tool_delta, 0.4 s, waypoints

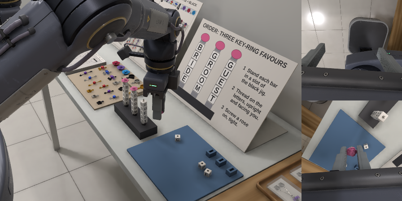R 21 488 678, 0 100 0, 27 0 96, 21. L -341 385 802, 0 100 0, 42 0 -91, 110. Base. Camera 615, 0 56 83, 100 0 0

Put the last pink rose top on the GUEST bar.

R529532489499500410479 L500500500
